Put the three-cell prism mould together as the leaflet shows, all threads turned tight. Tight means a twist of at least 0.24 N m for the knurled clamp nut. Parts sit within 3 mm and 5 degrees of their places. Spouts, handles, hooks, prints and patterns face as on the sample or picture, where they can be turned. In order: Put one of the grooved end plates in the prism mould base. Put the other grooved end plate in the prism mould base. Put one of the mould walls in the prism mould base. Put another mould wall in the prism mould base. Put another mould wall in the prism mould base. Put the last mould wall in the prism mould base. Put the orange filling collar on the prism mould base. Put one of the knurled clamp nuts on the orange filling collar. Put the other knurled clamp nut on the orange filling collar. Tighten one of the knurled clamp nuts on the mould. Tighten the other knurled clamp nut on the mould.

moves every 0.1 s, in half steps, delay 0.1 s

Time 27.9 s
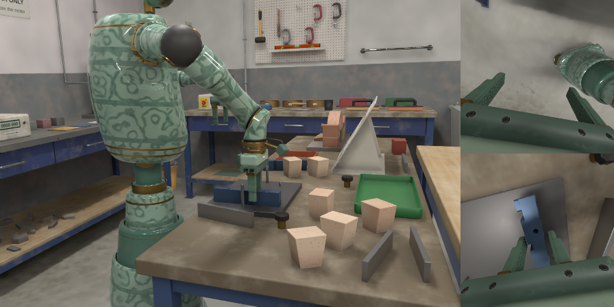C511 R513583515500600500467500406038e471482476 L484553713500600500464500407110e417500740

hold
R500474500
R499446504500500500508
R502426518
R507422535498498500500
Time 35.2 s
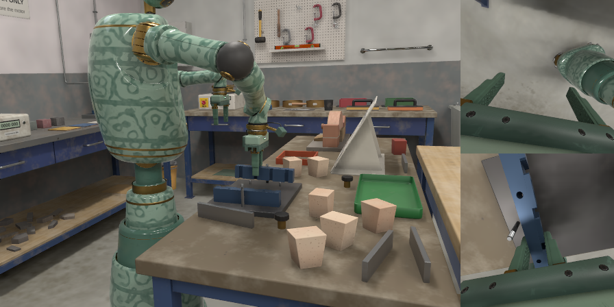C511 R517578562499600500467500406025e501490499 L484553713500600500464500407110e417500740

R500488502499502494500
R500490502499502492500
R500492502
R500494500
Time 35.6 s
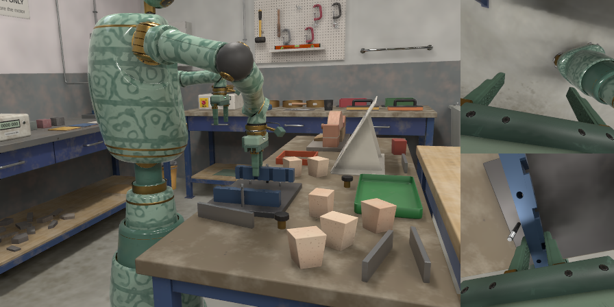C511 R517578563502600500466501406025e500490499 L484553713500600500464500407110e417500740

R500496500
R500496500
R498496500
R498496500
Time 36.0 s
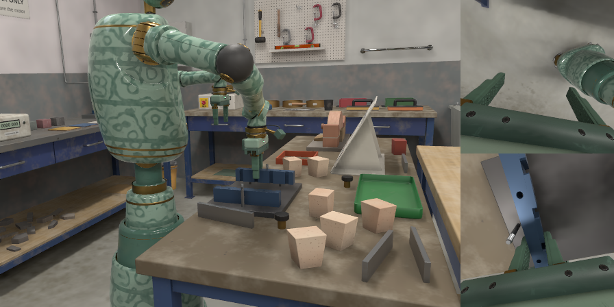C511 R517580563502600500466501406025e501492500 L484553713500600500464500407110e417500740

R500496500
R500496500
R500496500
R498496500
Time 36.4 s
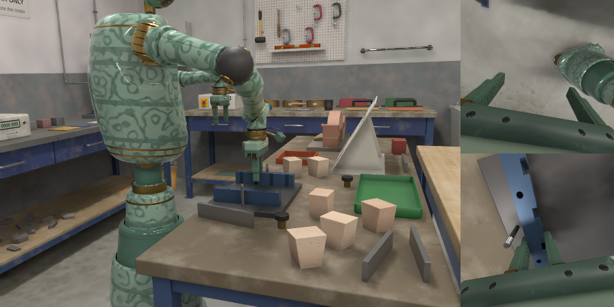C511 R517582563502600500466501406025e501493500 L484553713500600500464500407110e417500740

R498496500
R498496500
R498486500
hold
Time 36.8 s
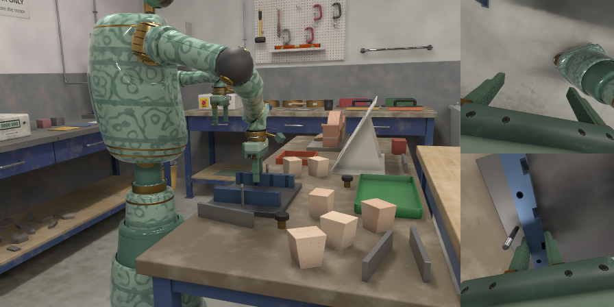C511 R517583563502600500466501406025e501493500 L484553713500600500464500407110e417500740

hold
hold
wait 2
R500498500500500498513
hold
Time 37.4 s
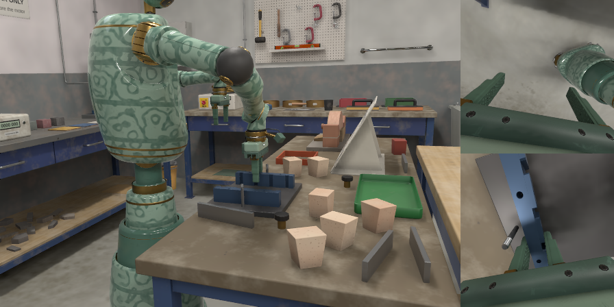C511 R517583563502600500466501406025e501493500 L484553713500600500464500407110e417500740

R500498500
hold
hold
hold
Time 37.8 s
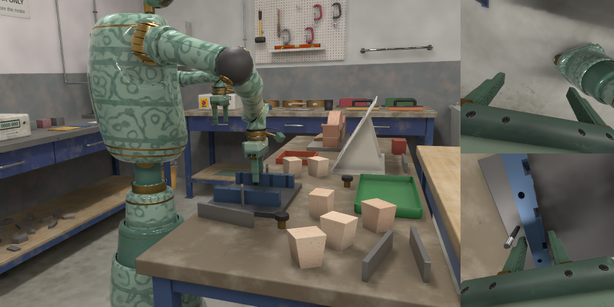C511 R517583563503600500466501406038e501493500 L484553713500600500464500407110e417500740

hold
hold
hold
R498474500
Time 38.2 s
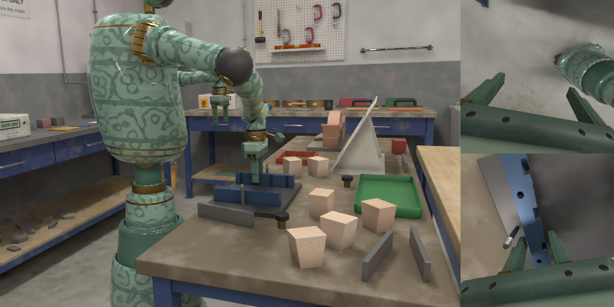C511 R517583563503600500466501406038e501493500 L484553713500600500464500407110e417500740

R500446498500502500496
R504426485500510500500
R506420469500522502500
R513444444500540502500
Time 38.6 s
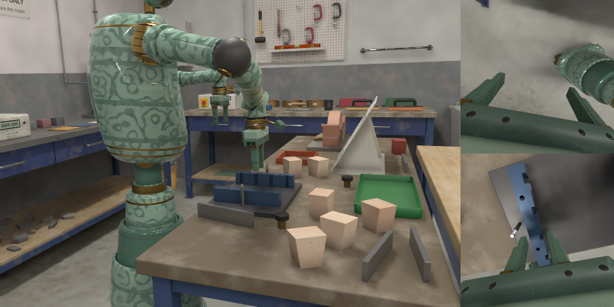C511 R518569559503600500458501409034e498486495 L484553713500600500464500407110e417500740

R520474423500554500500
R523492412500562500500
R525496410500562502500
R523498412500562502500
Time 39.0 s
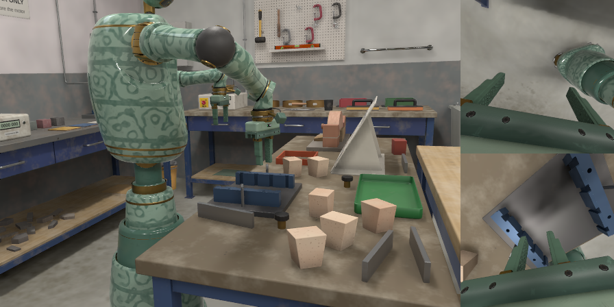C511 R522565544502600500428501430034e490482487 L484553713500600500464500407110e417500740

R523500412498562500500
R523500410498562500500
R523500410500562500500
R523500412500562500500
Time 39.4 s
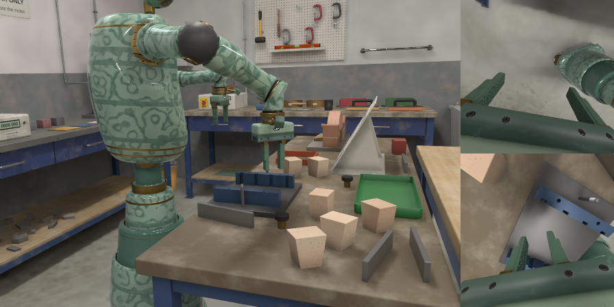C511 R528565525501600499405500470034e480480480 L484553713500600500464500407110e417500740

R523500412500560500500
R523498412500560500500
R525498412500562500500
R525498412498562500500
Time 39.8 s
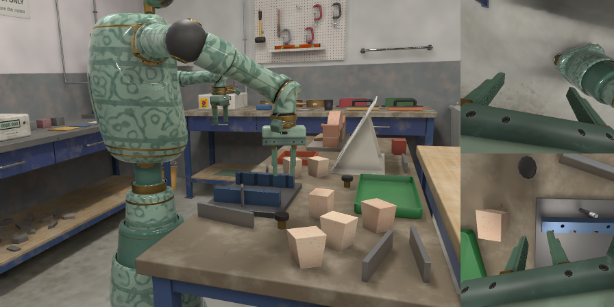C511 R533565506500600499401500515034e474479477 L484553713500600500464500407110e417500740

R523500412498560500500
R523500412500560498500
R523498412500562498500
R523498412500562500500e515496506
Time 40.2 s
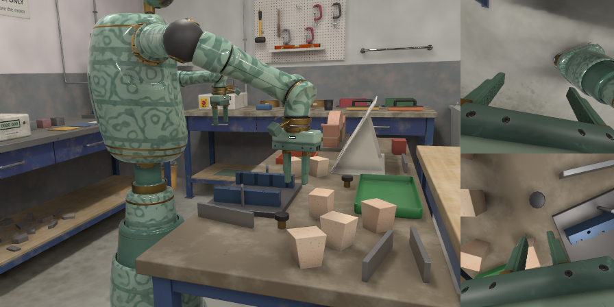C511 R538565488500600500418500557034e473479476 L484553713500600500464500407110e417500740

R523498416500558500500
R521496431498546498500
R514500450498534500500
R507500473500520500500
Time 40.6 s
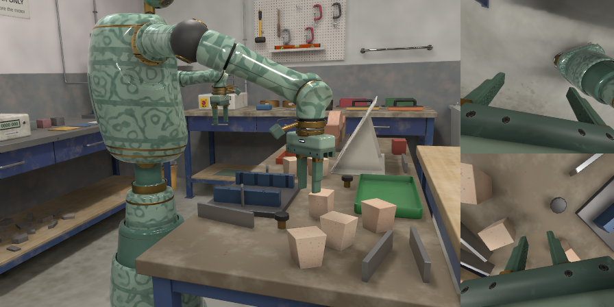C511 R543565471499600500446500584034e477479478 L484553713500600500464500407110e417500740

hold
R500498500498500498500
hold
hold
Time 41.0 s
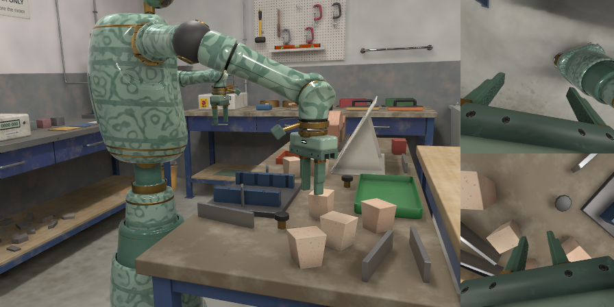C511 R543565469500600500451500587034e478480479 L484553713500600500464500407110e417500740

hold
B502500504
R498500500 B505499510
B509498517
B513498524
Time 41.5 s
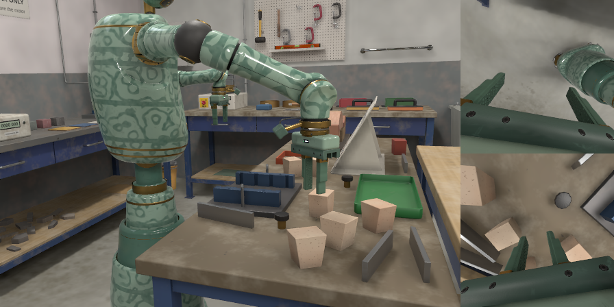C511 R546565471500600500450500586034e480480479 L483553714500600500465500406110e416500740

B517497531
B521497538
B524497544
B526497548
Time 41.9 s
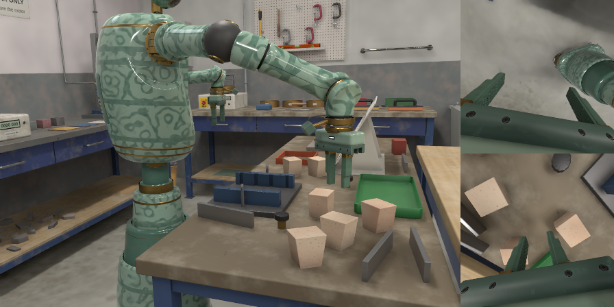C511 R564565483500600500442500582034e498480486 L480553720500600500474500404110e411500740

B528496552
B530496556
B532496559
B533496561
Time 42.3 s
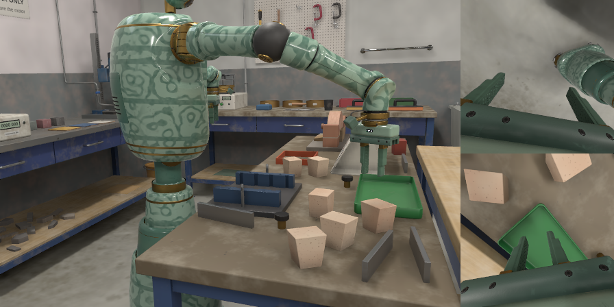C511 R593565508500600500430500572034e527480500 L474553729500600500489500401110e402500738

B533496561
B533496562
B533495561
B532495559
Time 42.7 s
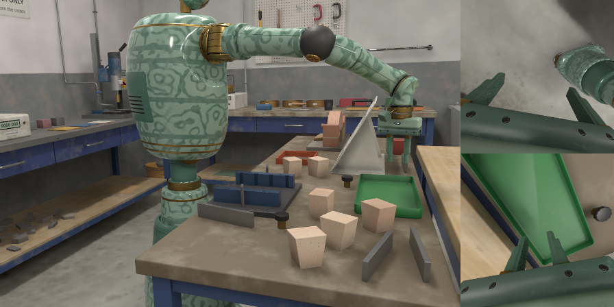C511 R626565548500600500417500556034e566480530 L463553739500600500509500400110e390500733

B531496557
B529497554
B527497549
B524496545
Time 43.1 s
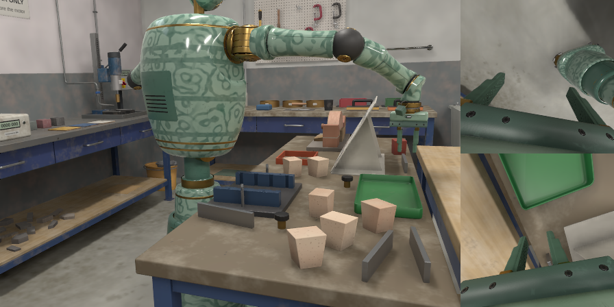C511 R644565580500600499410500543034e584480550 L455553745500600500524500403110e384500729

B521496540
B518497533
B515498527
B511499520
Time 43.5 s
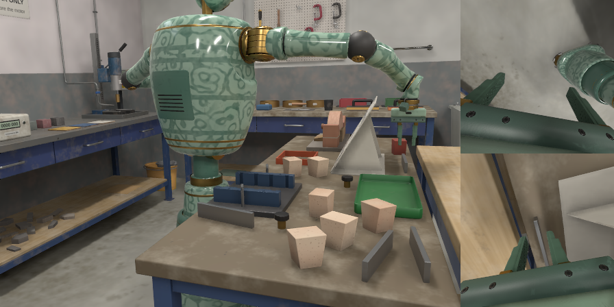C511 R655565607500600499405500532034e599480570 L447553749500600500536500407110e379500724

B507499513
hold
hold
hold
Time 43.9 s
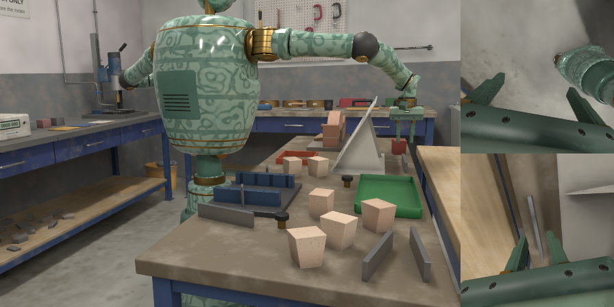C511 R657565618500600499404500528034e604480578 L444553750500600500540500408110e377500723

hold
hold
hold
hold
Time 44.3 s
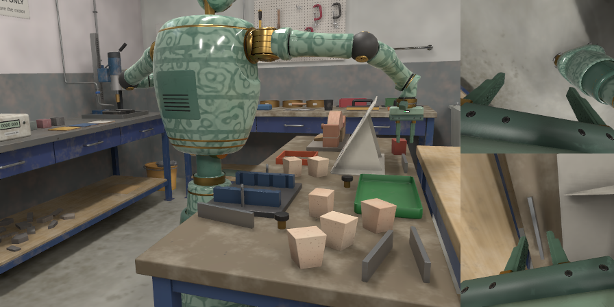C511 R657565617500600500404500528034e604480578 L444553750500600500539500408110e377500723

R496508489500506500500
R492518481500510500500
R494528485
R499528494
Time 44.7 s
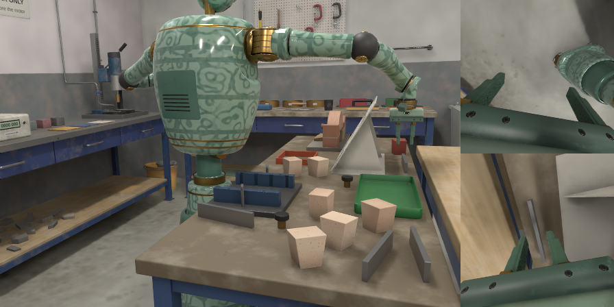C511 R656568615500600499405500532034e604481577 L444553750500600500539500408110e377500723

R500518500
R500506500
hold
hold
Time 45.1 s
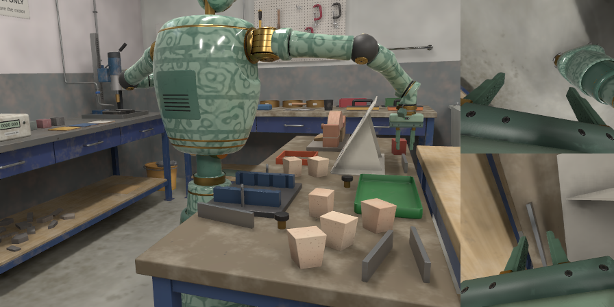C511 R656572615500600499405500532034e604482578 L444553750500600500539500408110e377500723

R506518509
R512538517503500500500
R512548517
R508548509
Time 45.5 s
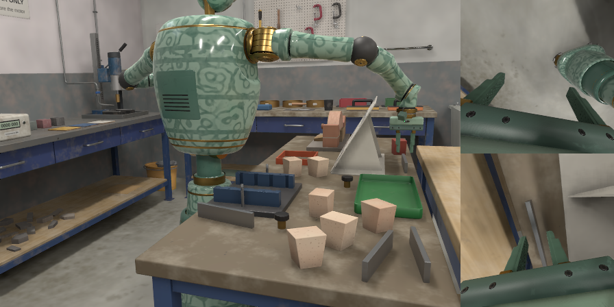C511 R657576616500600500405500532034e605484582 L444553750500600500539500408110e377500723

R503544502
R501538498
R500522500
hold
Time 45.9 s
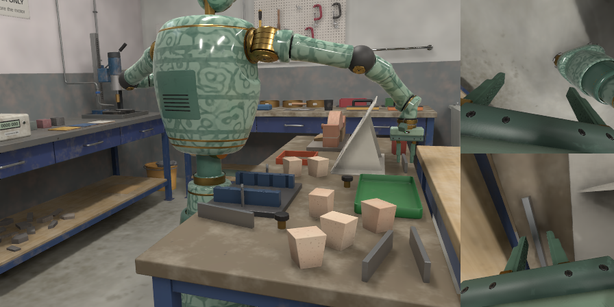C511 R658585617500600501405499532034e605490589 L444553750500600500539500408110e377500723

hold
R500498497500500500466
hold
R500500500
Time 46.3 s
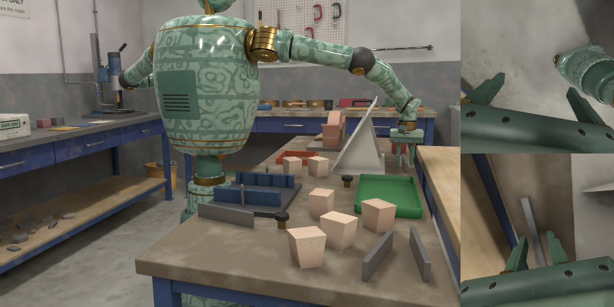C511 R658586618500600501405500532032e605491589 L444553750500600500539500408110e377500723

hold
hold
hold
R500472500
R500442500
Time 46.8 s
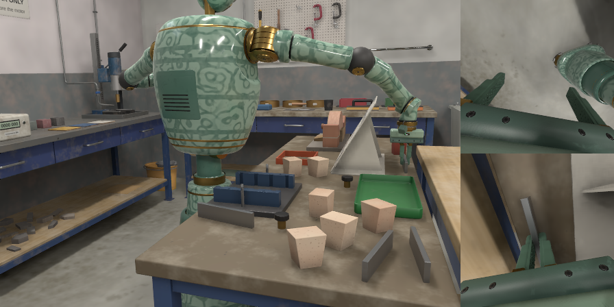C511 R658586618500600501405500532010e605491589 L444553750500600500539500408110e377500723

R500412500
R497396500500494500500
R497406500500476500500
R500430500500458500500
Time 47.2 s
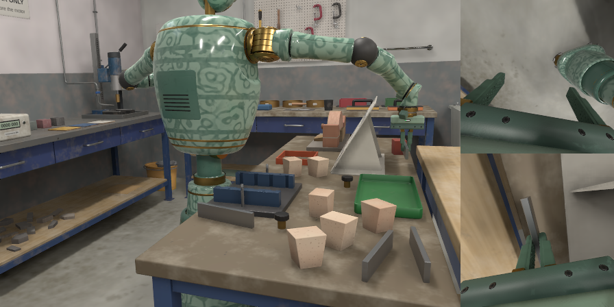C511 R658570618500600500405500531010e605482581 L444553750500600500539500408110e377500723

R500462500500454500500
R500484500500462500500
R498496499500480500500
hold
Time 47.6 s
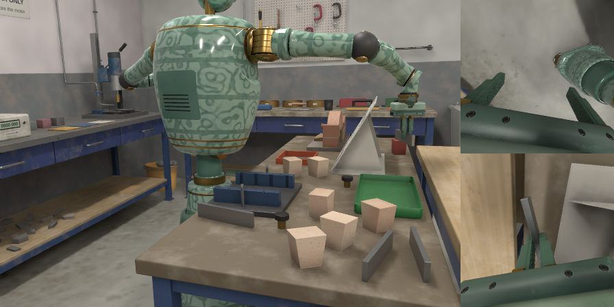C511 R658561618500600500400500501010e604480577 L444553750500600500539500408110e377500723

hold
hold
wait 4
B498500499
B494498496
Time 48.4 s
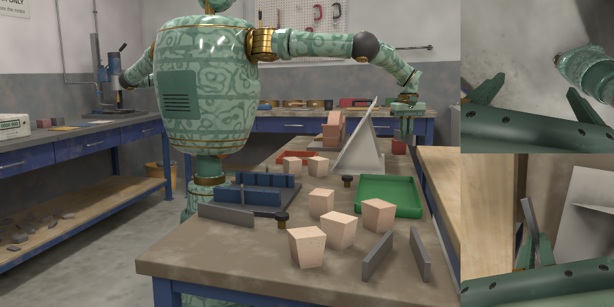C511 R658561617500600500400500499010e604480577 L444553750500600500539500408110e377500723

R498494499 B487495490
R498494496503498500500 B479493485
B471492480
B465490476
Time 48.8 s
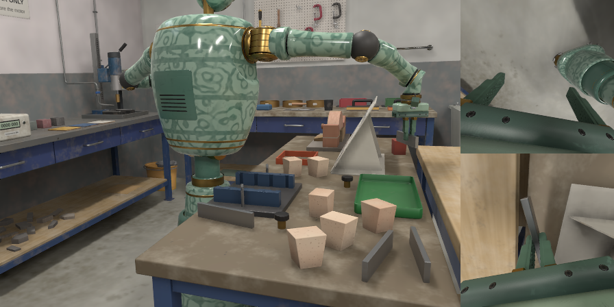C511 R656561605500600500400500501010e601480568 L447553745500600500536500407110e378500720

B460488472
B454486468
B449485464
B445484462
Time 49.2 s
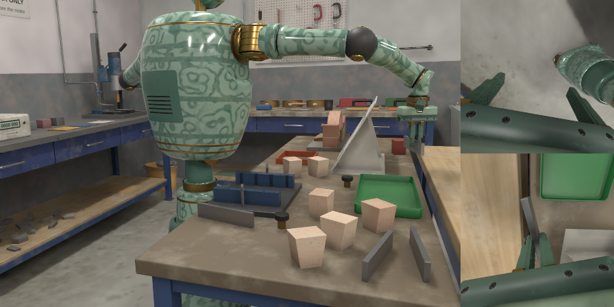C511 R647561571500600500400500510010e589480541 L451553729500600500528500404110e380500711

B442483460
B440483458
B439483457
B438483457
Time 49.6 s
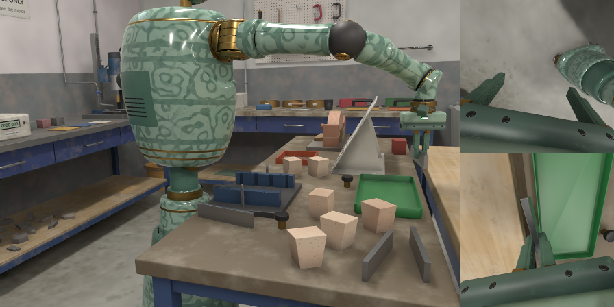C511 R630561526500600500402500522010e569480504 L454553706500600500516500401110e382500697

B438483457
B440483458
B442483460
B445484462
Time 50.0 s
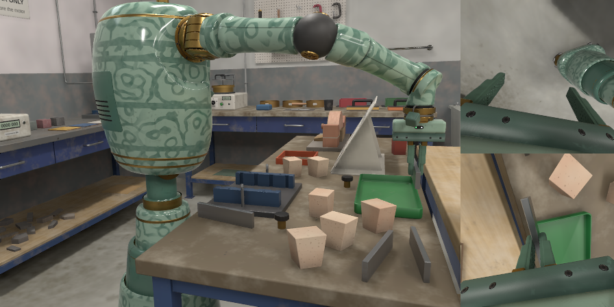C511 R606561481500600501406500534010e543480468 L454553683500600500503500400110e382500683

B450485465
B454486468
B459488472
B465490475
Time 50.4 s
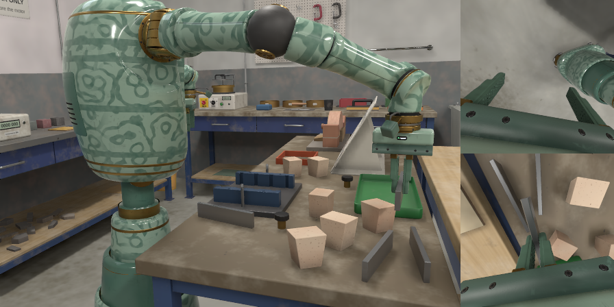C511 R582561448500600501410500544010e518480439 L452553663500600500493500400110e381500671

B472492480
B479493485
B486495490
hold
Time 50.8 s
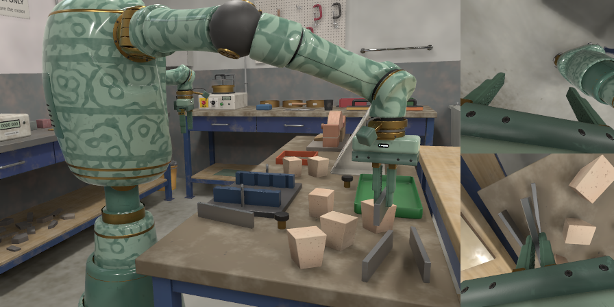C511 R568561431501600500413500549010e502480424 L451553653500600500488500401110e379500664

hold
hold
hold
hold
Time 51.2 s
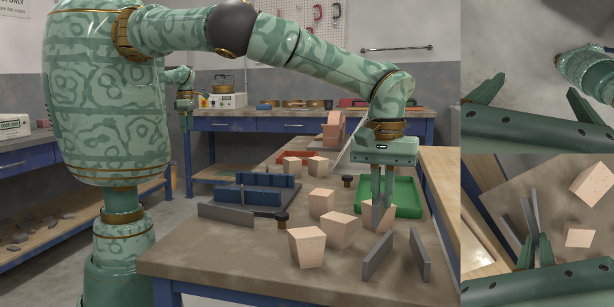C511 R568561430500600500413500549010e500480423 L451553653500600500487500401110e379500663

hold
hold
R500494502e498504498 Le500500502
Re496508496 L498498500e501502506
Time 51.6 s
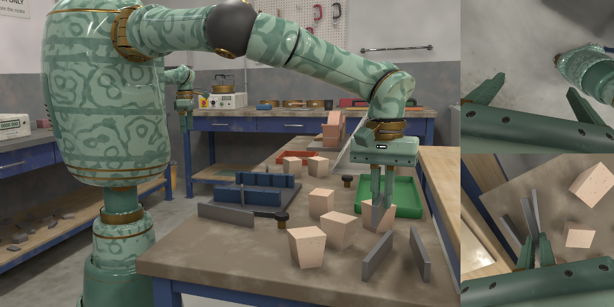C511 R568561430500600500413500549010e500480423 L451553653500600500487500401110e379500663

Re495514493 L498496500e501504508
Re493518491 Le501504508
Re493520491 Le501504508
Re493524491 Le503504510
